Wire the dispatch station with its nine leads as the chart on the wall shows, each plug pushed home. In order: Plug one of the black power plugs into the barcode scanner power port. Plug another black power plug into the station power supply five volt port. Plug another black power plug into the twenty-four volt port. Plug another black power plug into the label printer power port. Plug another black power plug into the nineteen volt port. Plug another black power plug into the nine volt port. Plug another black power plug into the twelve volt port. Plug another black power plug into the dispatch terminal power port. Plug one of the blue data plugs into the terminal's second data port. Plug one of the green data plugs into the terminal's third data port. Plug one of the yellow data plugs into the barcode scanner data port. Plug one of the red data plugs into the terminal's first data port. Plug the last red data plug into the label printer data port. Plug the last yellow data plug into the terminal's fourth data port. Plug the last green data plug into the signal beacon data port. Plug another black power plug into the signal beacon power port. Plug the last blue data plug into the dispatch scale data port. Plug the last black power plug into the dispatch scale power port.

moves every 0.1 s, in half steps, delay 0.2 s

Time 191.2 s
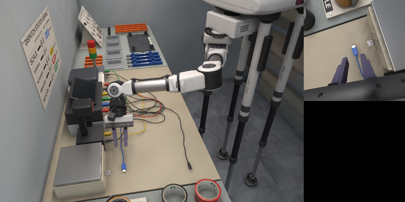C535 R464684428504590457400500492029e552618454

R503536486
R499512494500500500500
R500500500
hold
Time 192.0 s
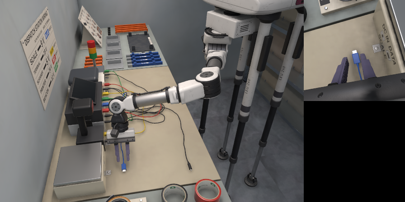C535 R465697423505590457401500488029e551625453

R498534500
R500528500
R500524502
R500516500
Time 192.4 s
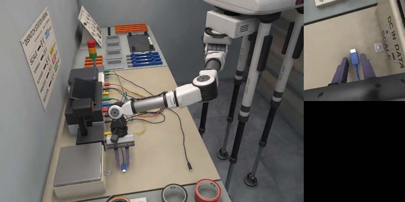C535 R464704423507590457401501486029e549630454

hold
R500502500500500500471
hold
hold
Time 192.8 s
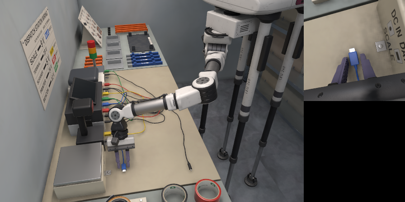C535 R464707423507590457401500486029e548632454

hold
hold
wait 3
R500470498500502500500e503474497
R500438500500506500500
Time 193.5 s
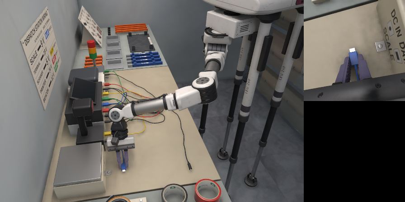C535 R464707424506590457401500486018e548632454

R497424503500518500500
R496436509500530500500
R494452509500538500500
R493466511500540500500e532474493
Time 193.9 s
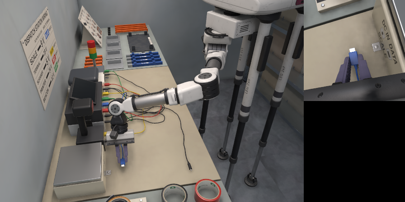C535 R464699424505590457401500489018e551626453

R493474511500540500500e528478494
R493478511500540500500e530482495
R493480511500540500500
R493482511500538500500
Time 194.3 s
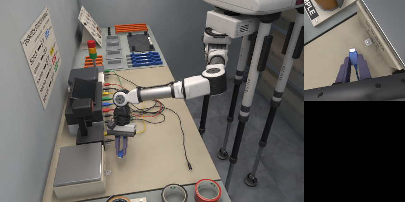C535 R463689426492590457402500519018e557621452

R493484513500538500500
R493488513500540500500
R495494513500540500500e528498496
R495498511500540500500e523498497
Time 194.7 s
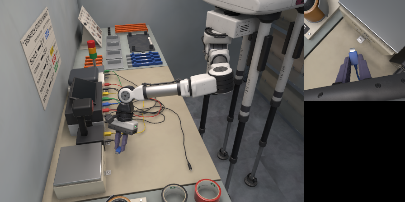C535 R461686428480590461411500546018e563619451

R495504513500540500500
R495508513500540500500
R495512513500538502500
R495514513500538502500
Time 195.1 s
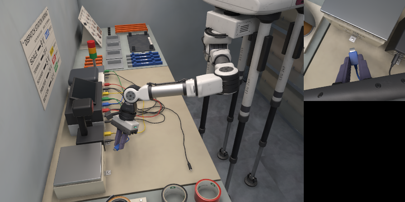C535 R460685431471590467426501567018e568619450

R495516513500540500500e515516497
R495518513500540500500e511512498
R497518514500540500500
R496520516500538500500
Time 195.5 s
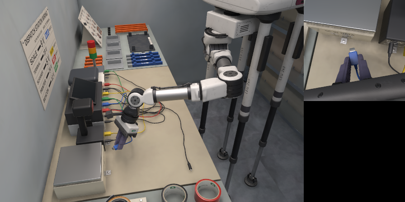C535 R459688434462590478451500587018e571623450

R497518514500536500500
R498516510500532500500
R499510506500520500500
hold
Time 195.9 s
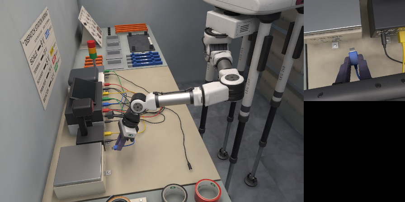C535 R458692437457590489476500597018e573627449

hold
hold
R499508477
R498516454
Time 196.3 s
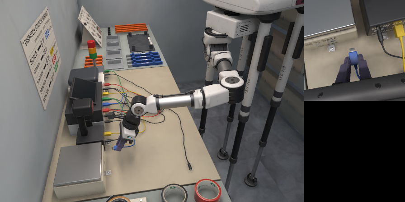C535 R458693438457590493485500599018e573629449

R494522445e489516502
R489522450500500502500e481516502
R482518461e475514502
R478514472e470512503
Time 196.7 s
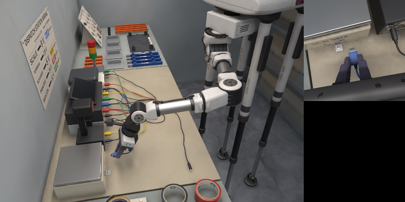C535 R457696429457590493485500599018e572632449

R477508486
R477502493
R478500497
R478500497
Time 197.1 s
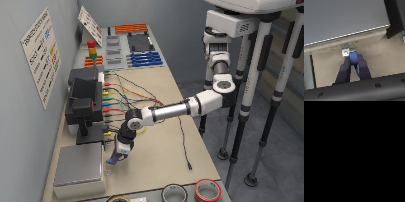C535 R453699424456590493485500599018e567634450

R476498498
R473498500
R473498500
hold
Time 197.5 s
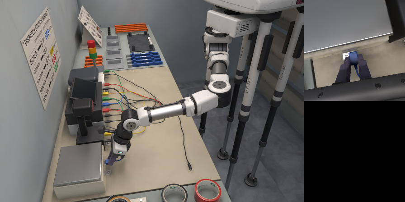C535 R450699423458590493485500599018e562635451

hold
hold
R493498503
R501498502
R503498503
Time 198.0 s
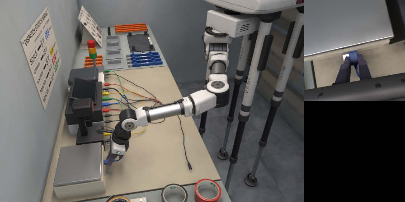C535 R449699423458591493485500599018e560635451

hold
hold
R500498500500500500500
hold
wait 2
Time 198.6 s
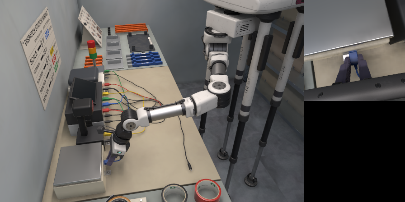C535 R449699423457590493485501599018e562635451

R502498500500500500512
hold
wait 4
R500502500
hold
